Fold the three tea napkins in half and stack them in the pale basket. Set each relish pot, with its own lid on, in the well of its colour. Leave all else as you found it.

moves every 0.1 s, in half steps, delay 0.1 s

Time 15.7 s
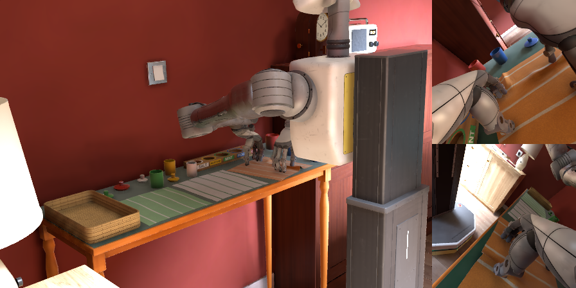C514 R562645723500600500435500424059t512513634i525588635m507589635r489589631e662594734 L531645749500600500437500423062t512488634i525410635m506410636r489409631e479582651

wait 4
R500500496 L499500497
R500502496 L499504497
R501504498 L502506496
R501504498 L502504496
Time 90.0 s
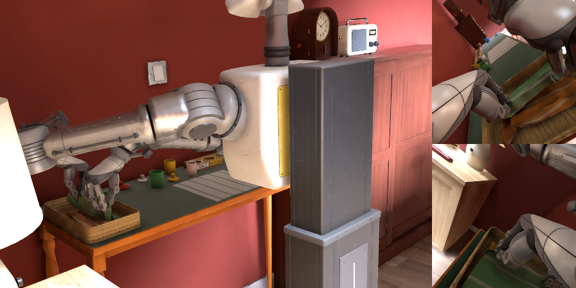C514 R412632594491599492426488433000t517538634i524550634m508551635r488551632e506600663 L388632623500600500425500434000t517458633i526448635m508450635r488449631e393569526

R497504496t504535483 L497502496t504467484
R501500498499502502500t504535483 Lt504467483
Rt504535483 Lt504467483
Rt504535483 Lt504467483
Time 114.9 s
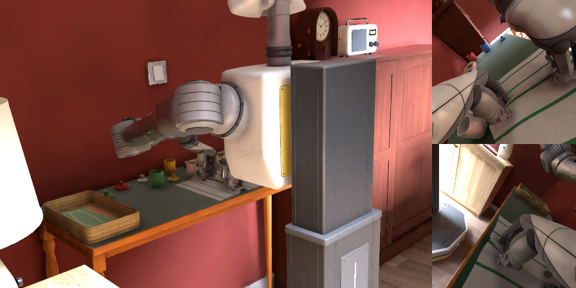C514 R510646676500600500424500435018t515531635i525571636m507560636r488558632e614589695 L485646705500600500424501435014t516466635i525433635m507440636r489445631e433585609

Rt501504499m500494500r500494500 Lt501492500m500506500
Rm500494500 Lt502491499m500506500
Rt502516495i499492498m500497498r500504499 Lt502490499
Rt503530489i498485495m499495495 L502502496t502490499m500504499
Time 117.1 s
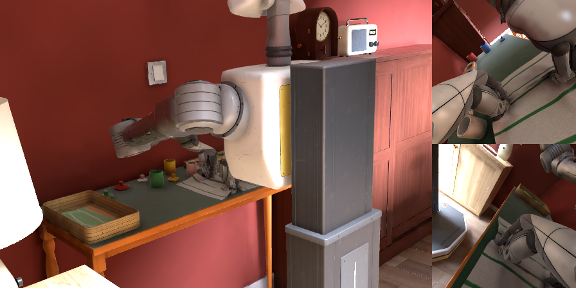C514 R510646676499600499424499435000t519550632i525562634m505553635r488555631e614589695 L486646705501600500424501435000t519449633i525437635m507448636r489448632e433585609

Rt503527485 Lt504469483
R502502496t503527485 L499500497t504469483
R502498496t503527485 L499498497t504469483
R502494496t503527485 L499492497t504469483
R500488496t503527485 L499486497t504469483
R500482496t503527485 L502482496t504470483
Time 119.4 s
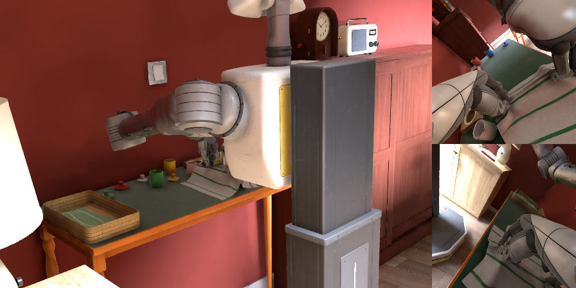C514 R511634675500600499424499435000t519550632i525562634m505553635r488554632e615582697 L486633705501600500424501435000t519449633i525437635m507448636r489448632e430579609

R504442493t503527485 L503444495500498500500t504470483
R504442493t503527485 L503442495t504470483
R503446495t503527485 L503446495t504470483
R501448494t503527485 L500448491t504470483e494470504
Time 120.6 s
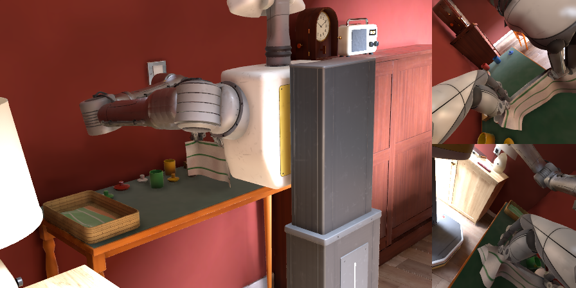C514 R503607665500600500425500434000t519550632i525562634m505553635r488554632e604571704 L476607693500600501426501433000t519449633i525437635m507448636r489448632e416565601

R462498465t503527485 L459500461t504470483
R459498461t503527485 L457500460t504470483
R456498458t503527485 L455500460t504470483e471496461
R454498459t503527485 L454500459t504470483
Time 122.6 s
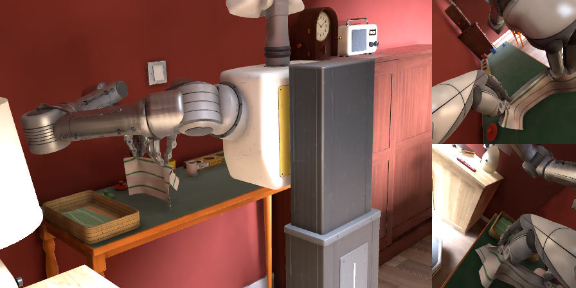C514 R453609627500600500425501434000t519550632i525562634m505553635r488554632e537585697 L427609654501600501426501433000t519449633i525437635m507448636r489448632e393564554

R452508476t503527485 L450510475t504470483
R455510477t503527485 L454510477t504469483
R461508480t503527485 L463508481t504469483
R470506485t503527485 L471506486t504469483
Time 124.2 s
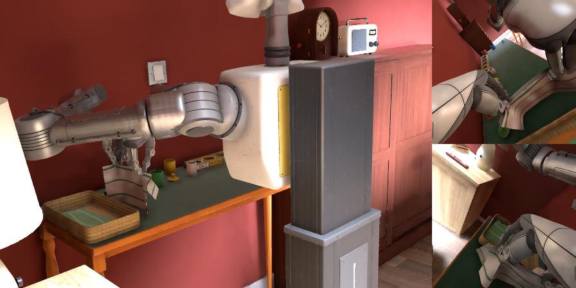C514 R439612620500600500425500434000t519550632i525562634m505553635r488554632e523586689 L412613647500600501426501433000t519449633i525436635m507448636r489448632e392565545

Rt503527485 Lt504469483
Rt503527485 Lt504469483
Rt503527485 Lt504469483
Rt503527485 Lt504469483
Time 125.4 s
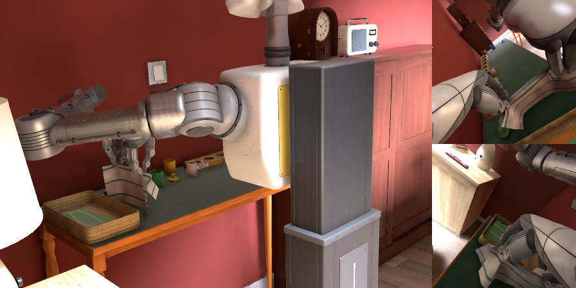C514 R439612620500600500425500434000t519550632i525562634m505553635r488554632e523586689 L412613647500600501426501433000t519449633i525436635m507447636r489448632e392565545

R482504482500498500500t503527485 L482506482t504469483
R480508481t503527485 L479508480t504469483
R478510478t503527485 L475510478499500502500t504469483e498494490
R479512476t503527485 L476510477t504469483e498494490
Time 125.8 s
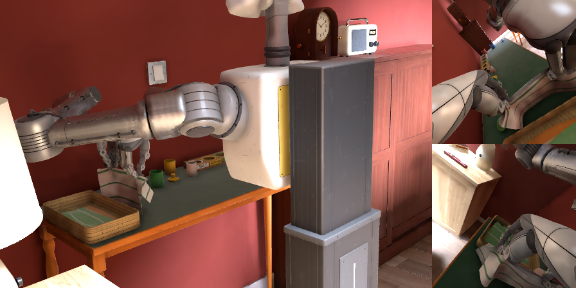C514 R435614616500600500426501433000t519550632i525562634m505553635r488554632e519586686 L408614644500600501426501433000t519449633i525436635m507447636r489448632e392565542

R479512476t503527485 L476510477t504469483e499500488
R478512478t503527485 L478512478t504469483e500506487
R478512478497500501500t503527485 L478512478t504469483e500506491
R480514478t503527485 L478514478t504469483e501510489
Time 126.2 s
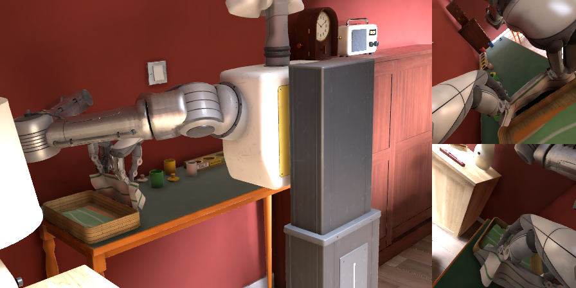C514 R429617611500600500426501433000t519550632i525562634m505553635r488554632e514587681 L402617639500600500426500433000t519449633i525436635m507447636r489448632e391565538

R480516478499500502500t503527485 L478516478t504469483
R480518478498500504500t503527485 L480516478t504469483
R480518478t503527485 L480518478t504469483
R481518479497500505500t503527485 L479520480t504469483
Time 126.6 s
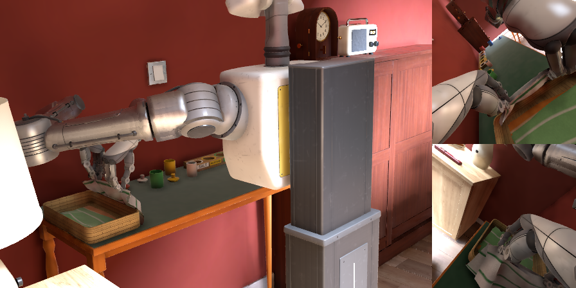C514 R424621607500600499426499433000t519550632i525562634m505553635r488554632e510589676 L397621634500600500426500433000t519449633i525436635m507447636r489448632e392566534

R481518479497500505500t503527485 L479518480t504469483
R480520481496500504500t503527485 L480518478t504469483
R480518478496500504500t503527485 L480518478t504469483
R480518478497502505500t503527485 L480516478t504469483
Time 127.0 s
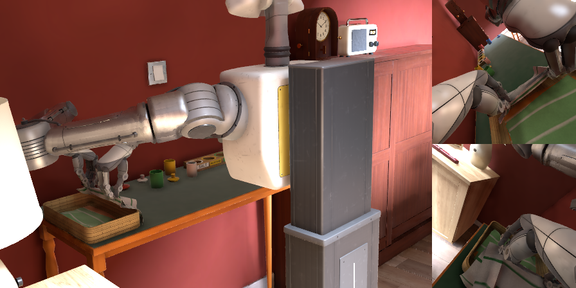C514 R419625602497600496426496433000t519550632i525562634m505553635r488554632e508593672 L392625630500600500426500433000t519449633i525436635m507447636r489448632e392568531

R481516479496502507500t503527485 L480516478t504469483
R481518479494500508500t503527485 L479518480t504469483
R481518479494500508500t503527485 L479516480t504469483
R485514481495500506500t503527485 L482514482t504469483
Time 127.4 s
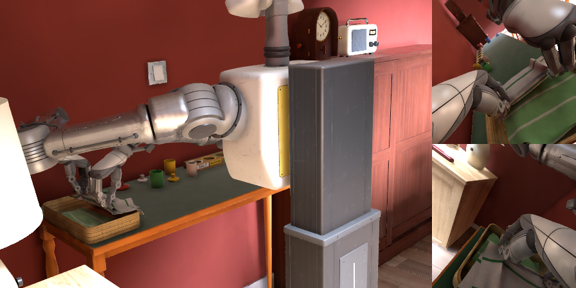C514 R414629598493600493426491434000t519550632i525562634m505553635r488554632e507596667 L387629625500600500426500433000t519449633i525436635m507447636r489448632e392569528

R487512487497500505500t503527485 L484512483t504469483
R490508488497500505500t503527485 L488508487t504469483
R495506493t503527485 L493504492t504469483
R498502495496500503500t503527485 Lt504469483
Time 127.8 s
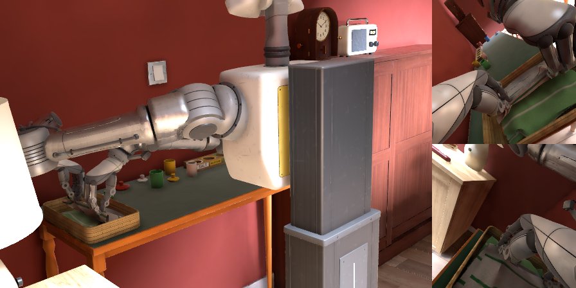C514 R410633594490599490426486434000t519550632i525562634m505553635r488554632e506599664 L383633621500600500426500433000t519449633i525436635m507447636r489448632e393570526

Rt503527485 L501500498t504469483
Rt503527485 L503498499t504469483
Rt503527485 Lt504469483
Rt503527485 Lt504469483
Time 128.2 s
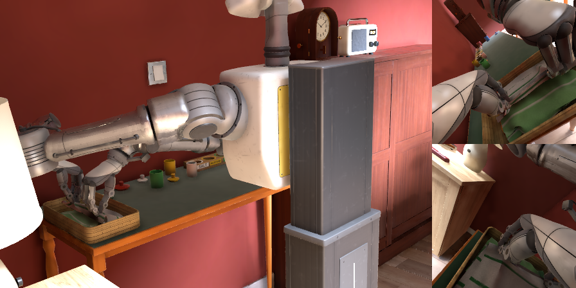C514 R409633593489599489426484434000t519550632i525562634m505553635r488554632e506600663 L382633621500600500426500433000t519449633i525436635m507447636r489448632e393571526

R503500499t503527485 L501498498t504469483
R501502498498500504500t503527485 L499500497497500501500t504469483
R497504496497500505500t503527485 L497504496t504469483
R496504496496500507500t503527485 L496506496t504469483
R496508494493502510500t503527485 L495508493499500502500t504469483e499498506
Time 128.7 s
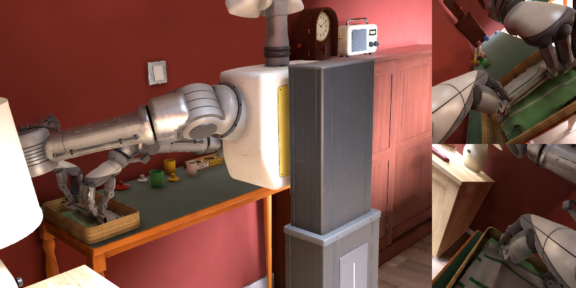C514 R409634593487598488427482434000t519550632i525562634m505553635r488554632e506601663 L382634620500600499426499433000t519449633i525436635m507447636r489448632e393571527

R496510494492502512500t503527485 L495508493498502504500t504469483
R496510494492500512500t503527485 L495508493t504469483
R496510494493500510500t503527485 L495508493496500503500t504469483
R496512494490500511500t503527485 L495510493t504469483
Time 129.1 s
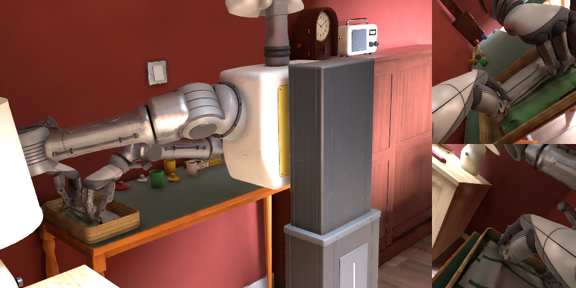C514 R407636592480596483428474436000t519550632i525562634m505553635r488554632e509606661 L380636619498600498425498434000t519449633i525436635m507447636r489448632e393570527

R496512494490500511500t503527485 L496510494498500504500t504469483
R497510496492500512500t503527485 L498510495497500505500t504469483
R500508496493500510500t503527485 L499508497t504469483
R501506498495500506500t503527485 L501506498t504469482
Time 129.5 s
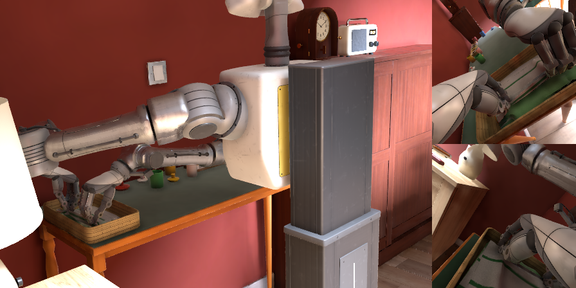C514 R405639590473593477430464438000t519550632i525562634m505553635r488554632e512610660 L378639617496600496425494434000t519449633i525436635m507447636r489448632e393571527

R501506498496500504500t503527485 L501504498499500502500t504469482
R501502498t503527485 Lt504469482
Rt503527485 Lt504469483
Rt503527485 Lt504469483
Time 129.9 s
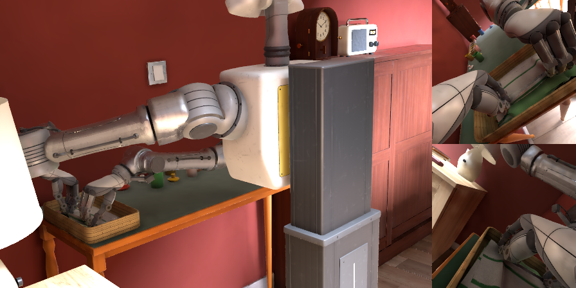C514 R405640590470592474432460439000t519550632i525562634m505553635r488554632e514613659 L378640617495600495425493434000t519449633i525436635m507447636r489448632e393571527

Rt503527485 Lt504469483
Rt503527485 Lt504470483
Rt501519490i498489496m501494496r500503500 Lt502479488i498515494m499507495r500497500
Rt499501499i499497500m501505499r500508500 Lt499499497i499505498m499495498r500492500
Rt497486502i500504501m501512500r500514501 Lt497515501i500498500m499488500r500487500
Rt497483503i500504501m501514500r500511500 Lt496520503i500494501m499488500r500491500
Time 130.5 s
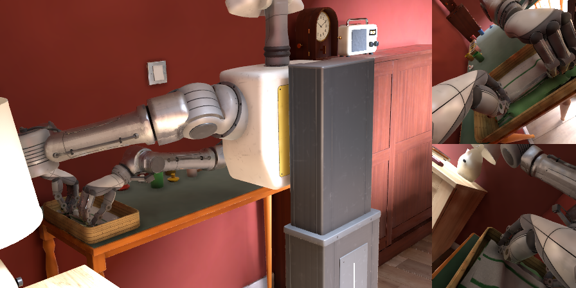C514 R405640590470592474432460439000t519549632i524563634m506556635r488559632e514613659 L378640617495600495425493434000t519448631i525438634m506444635r489443631e393571527

Rt497483502i501505501m501511500 Lt497518503m500489501r500492500
Rt499493501m501505501 Lt499507501m500495500
Rt500499500i500501500m500500501 Lm500499500
Lt500499500
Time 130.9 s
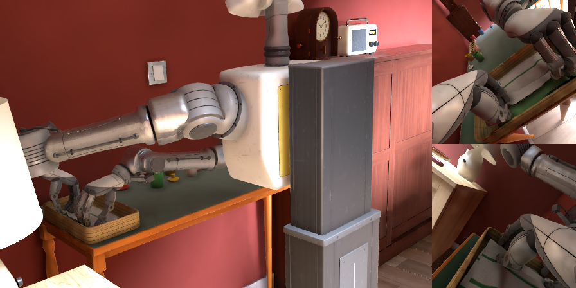C514 R405640590470592474432460439019t516533634i525568635m507568636r488568632e514613659 L378640617495600495425493434018t516467634i525433635m506432635r489433631e393571527

hold
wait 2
R503488499501500498500 L503488499
R501480498502500496500 L503478499501500498500
R501470498505500494500 L503470499
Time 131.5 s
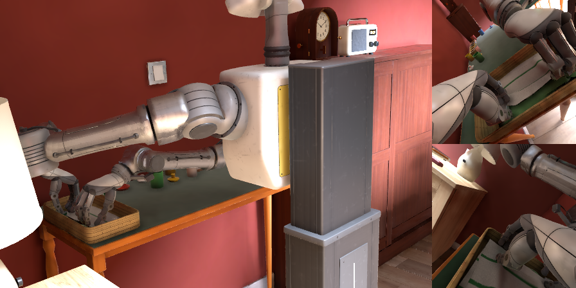C514 R405639590471592474431461439018t516534634i525568635m506567636r488568632e514612659 L378639617495600495425493434017t516466634i525433635m506432635r489432631e393571527

R501464498509500491500 L501466498504498497500
R503462499511500488500 L504464500504498497500
R506466501512500486500t500501500 L508466502504500497500m500501500
R515470510513500484500i500499500 L517470506504500497500
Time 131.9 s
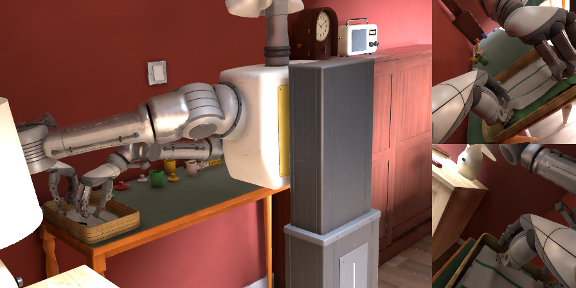C514 R405632590478595480429470437018t516534634i525568635m506567636r488568632e509606660 L378632617497600497426496433017t516466634i525433635m506432635r489432631e393569525

R524474519514500485500r500499500 L524476510502500496500t500499500r500501500
R529478523514500485500t500502499m500499499 L527482514502500496500i500501500
R528484521512500486500t500501500 L529486514
R522490518508500488500 L524490510
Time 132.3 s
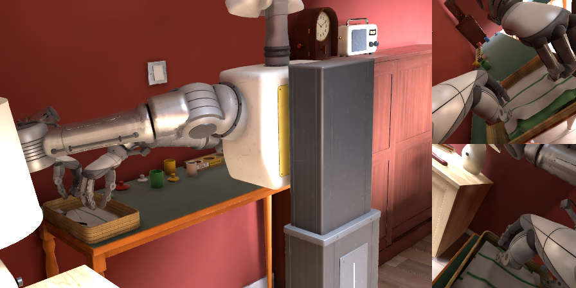C514 R410628594488599490426485434015t516535634i525567635m506567635r488567632e505598664 L383628620500600499425499433016t516465634i525433635m506433635r489433631e392567525

R518494513506500492500 L519494507
R512496508t500499500
L505498503
hold
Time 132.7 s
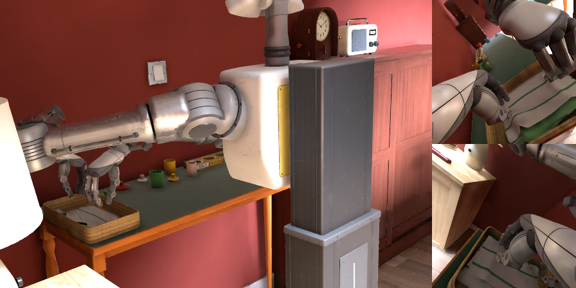C514 R412627597493600494425491434015t516535634i525567635m506566635r488567632e505595666 L386627621500600499425499433016t516465634i525434635m506433635r489433631e392567525

hold
R501502503503500499500 L504500500
R497506505504500497500 L505506503
R495512511504500496500 L506512505
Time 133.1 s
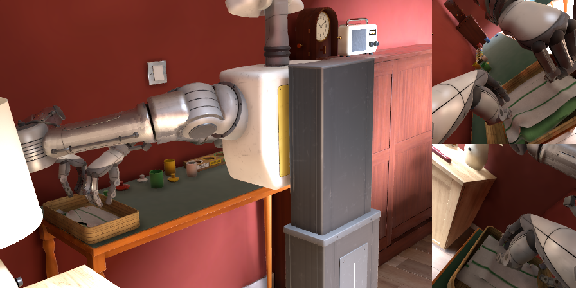C514 R412628597494600495425492434016t516534634i525567635m506566635r488567632e505594666 L386627621500600499426499433016t516465634i525434635m506433635r489433631e392567525

R493516514504498496500 L508516506503500499500
R491520513505498494500 L510518507e500512513
R492522512505500494500 L508520506e500510513
R495522511 L508522506e501510512
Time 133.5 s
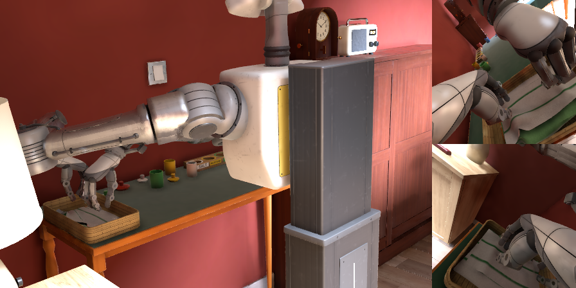C514 R410632600498600498426498433016t516534634i525567635m506566635r488567632e503593665 L387631623500600500425501433016t516465634i525434635m506433635r489433631e393569526

R498524508504500497500 L509524505e502518514
R500524504 L507524504e502520514
R501524503 L505524503e503520513
R503522499 L505522503e503514508
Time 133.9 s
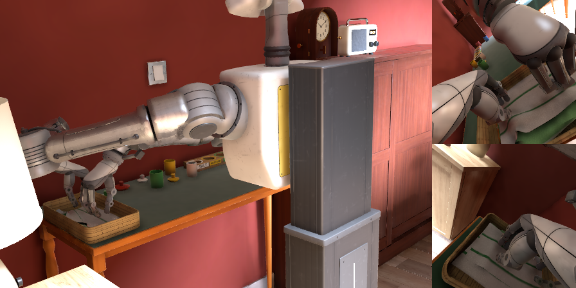C514 R409637602500600500426500433016t516534634i525567635m506566635r488567632e502593664 L388637624500600500425500433016t516465634i525434635m506433635r489433631e393572528

R503520499 L504518500
R503514499 L504514500
R503508499 L504510502
hold
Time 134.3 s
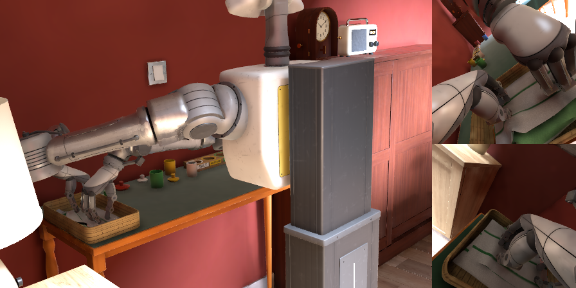C514 R409641602500600500426500433016t516534634i525567635m506566635r488567632e503595663 L388641624500600500426501433016t516465634i525434635m506433635r489433631e393574528

hold
L503496499
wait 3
R502500501
hold
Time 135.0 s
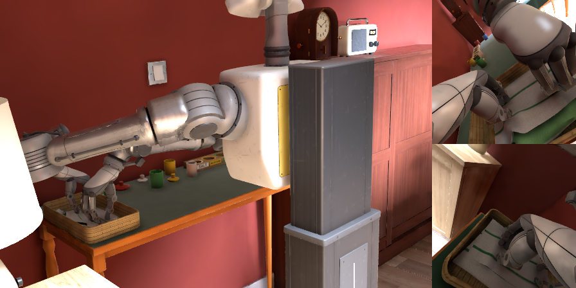C514 R409642602500600500426500433016t516534634i525567635m506566635r488567632e503596663 L388642624500600501426501433016t516465634i525434635m506433635r489433631e393575529

R503500499 L503500499
R503500499
R504502500
L504500500
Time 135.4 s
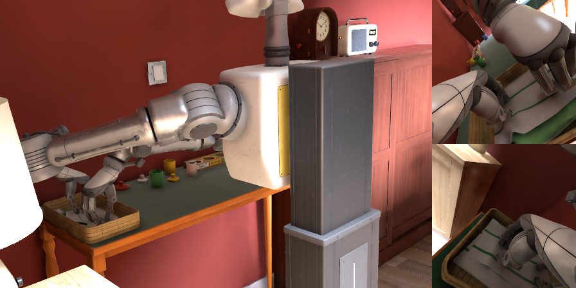C514 R409642602500600500426500433016t516534634i525567635m506566635r488567632e503596662 L388642624500600501426501433016t516465634i525434635m506433635r489433631e393575529

R504500500 L505500503
R505500503 L507500504
R509500505 L509500505
R509500505 L511500505
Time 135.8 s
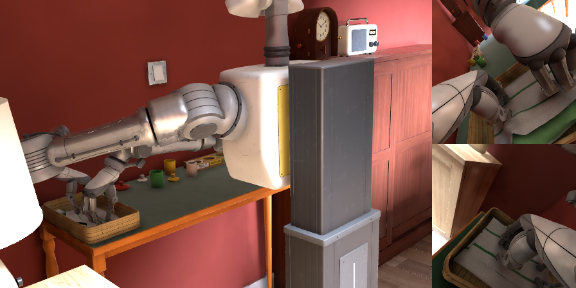C514 R409643602500600500426500433016t516534634i525567635m506566635r488567632e503596663 L389643625500600501425500433016t516465634i525434635m506433635r489433631e393575529

R509500505 L511498505
R508500506 L508498506
R506500505 L507498504
R505498503
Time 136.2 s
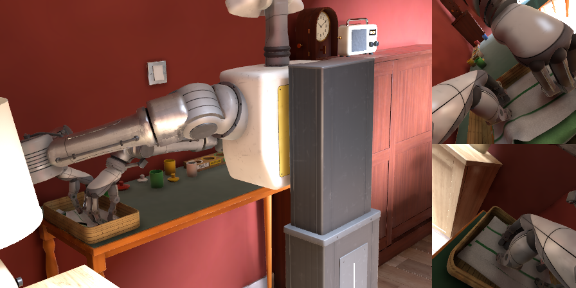C514 R411643603500600500426500433016t516534634i525567635m506566635r488567632e505597664 L390643626500600501426501433016t516465634i525434635m506433635r489433631e394576530

L503498499
R503498499
hold
R501496498t500502500i500498500m500498500r500497500 L501496498t500497500i500503500m500503500r500503500
R498492495t500503499i500499500m500500501r500495500 L499492493t501493498i499504499m500502499
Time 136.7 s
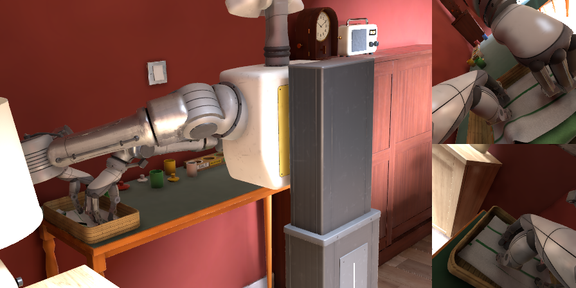C514 R411643603500600500426500433016t516534634i525567635m506566635r488567632e505597664 L390643626500600501426501433015t516465634i525434635m506433635r489433631e394576530

R496490494t501512497i499494498m500497499 L496492489t500499500i500501500m500501500r500501500
R495494493t500501500i500499500m500498500r500499500 L496494487498500499500t500499500i500501500m500501500r500501500
R495498493t500502500i500499500r500499500 L496498487t500491497i499505498m500503499
R495500493t500511496i499493498m500496499r500501500 L497500487t500501500i500501500m500501500
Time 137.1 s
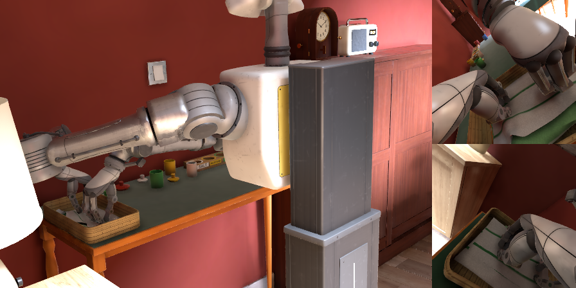C514 R409642602500600500426500433007t517541633i524563634m506563635r488563632e504596663 L389642624501600500425500433010t517462634i525436635m506436635r489436631e393575528

R496500494t500498501i500500501m500500501 L498502490t500497499i500501500m500501500
Rt499502500i500499500m500499500 Lt500493498i500503499m500502499
Rt500509497i500495498m500496499 Lt499503501i500499500m501500500
Rt499497501i501501500m500500499 Lt499501500i500500501m501500500r500503500
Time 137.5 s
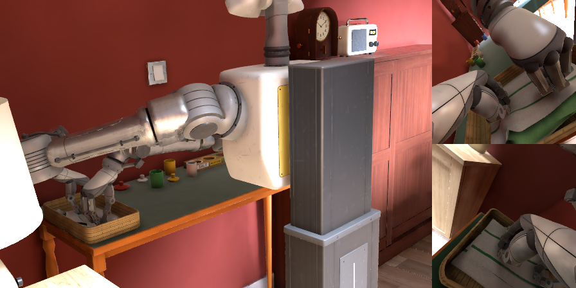C514 R408643601500600500426500433003t517543633i524561634m506562635r488563632e503596662 L388643622501600500426500433000t518455632i524440634m506438634r489436631e394575527

Rt499493502m500502500 Lt499507502i501497501m500499501r499500500
Ri500504502 Lr500499500
R503500499m500502501 L503498499i500499500
L503500499
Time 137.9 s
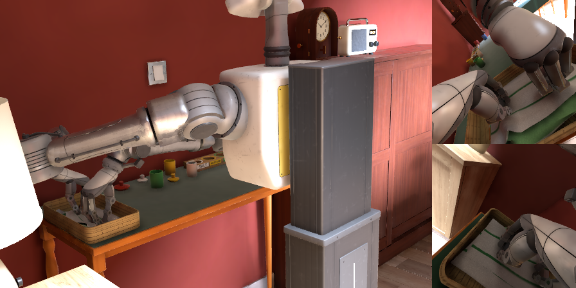C514 R408643601500600500426500433008t517539634i525563635m506563635r488563632e503596662 L388643622501600500426500433007t517461634i525438635m506437635r488436631e394575527

R503502499
L503500499
R504500500 L503500499
R504500500 L503502499
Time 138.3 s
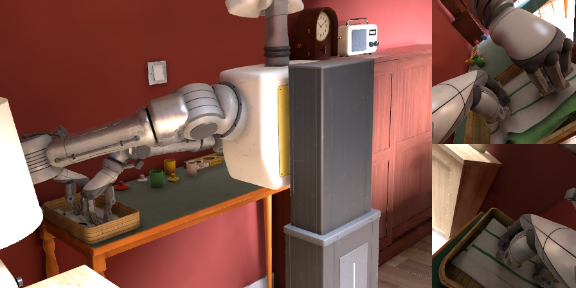C514 R408644601500600500426500433009t517538634i524563636m506563635r488563632e503596661 L388643622501600500426500433008t517462634i525437635m506437635r489436632e394575527

R503502499
R502502501 L504500500
R503502499 L504500500
Ri501500500
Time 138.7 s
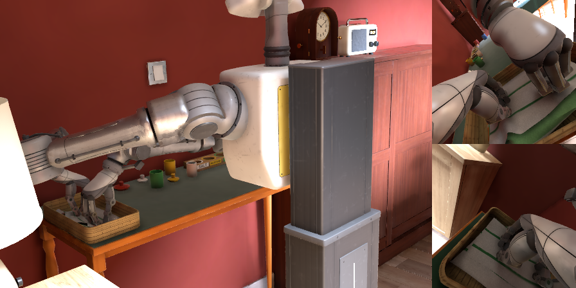C514 R408644601500600500426500433009t517538634i524563636m506563635r488563632e503597661 L388644622501600500426500433008t517462634i525437635m506437635r489436632e394575527

L502500501
hold
Rt500500501 L503500499
R504500502 L504500500
R505500503 L505500503
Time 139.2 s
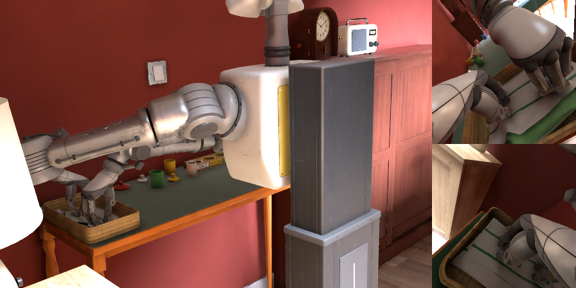C514 R408644601500600500426500433009t516538634i525563635m506563635r488563632e503597661 L388644622501600500426500433008t517462634i525437635m506437635r489436632e394576527

R507500504t500499500 L508500506t500501501
R509502505 L510500507i500499501
R508500506 L511500505
R508500506i499499500 L509500505
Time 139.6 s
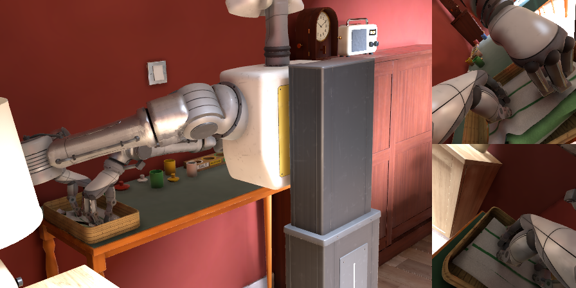C514 R409644602500600500426500433008t517539634i525563636m506563635r488563632e503597662 L389644623500600500425500433009t516463635i525438635m506438635r489436632e394576528

R509502505t500498500 L509500505t500499500i501498501
R509502505 L511500505
L509500505
R505502503500502500500 Li500497500
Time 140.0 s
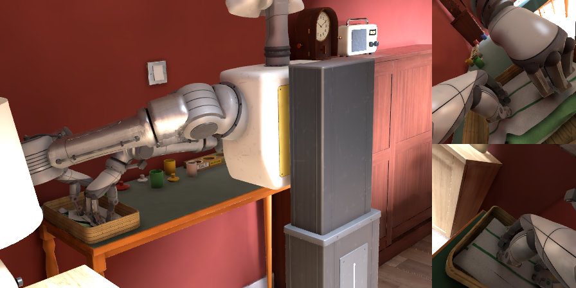C514 R410644603500600500426500433009t517538634i524563636m506563635r488563632e504597663 L391644624501600500426500433008t516462635i525438636m506437635r489436632e394576528

Ri500499499
R504502502500500500500 Lt500500499
hold
Rt500498501
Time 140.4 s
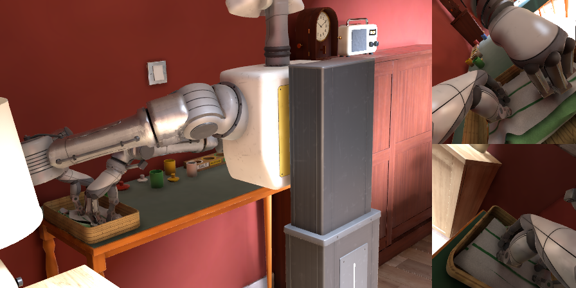C514 R410644603500600500425500434008t517539634i524562635m506563635r488563632e505598664 L391644625501600500426500433009t516462634i525436635m506437635r489436632e394576529

Rt499497501i501501500
R503500499t500502500i500499500m500499500r500497500 Lt500499500
R501502498t500507498i500497499m500498499r500495500 L501500498
R499502497t500507498 L499500497
R500500496t500504499m500499500 L497500496
R498500495t500501500i500500501 L497500496
